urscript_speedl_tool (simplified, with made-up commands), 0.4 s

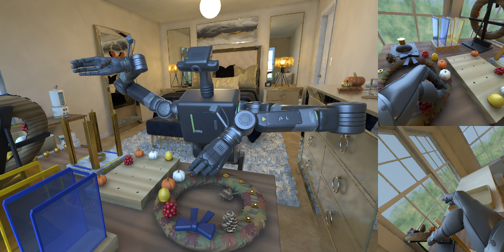R -386 -40 749, -33 18 -93, -94 -15 30, 96, tips 15 -12 123, 21 106 124, 4 106 125, -13 107 122, -28 104 102. L 1 304 552, -58 76 28, 43 0 90, 0, tips 14 -41 124, 23 -49 125, 6 -50 125, -10 -41 60, -21 -40 55. Base. Camera 357, -1 27 96, 100 4 0

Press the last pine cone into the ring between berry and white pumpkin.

right: speedl(in_tool([0.000, 0.000, 0.000, 0.00, 0.00, 0.00]), a=5)
right: rq_move(0)
right: set_thumb([0.000, 0.000, 0.000])
right: set_index([0.000, 0.000, 0.000])
right: set_middle([0.000, 0.000, 0.000])
right: set_ring([0.000, 0.000, 0.000])
right: set_little([0.000, 0.000, 0.000])
left: speedl(in_tool([0.014, -0.001, -0.016, 0.00, 0.00, 0.00]), a=5)
left: rq_move(255)
left: set_thumb([-0.002, 0.006, 0.001])
left: set_index([0.000, -0.007, 0.002])
left: set_middle([0.000, -0.006, 0.001])
left: set_ring([0.000, 0.000, 0.003])
left: set_little([0.000, 0.000, 0.000])
set_base([0.000, 0.000, 0.000])
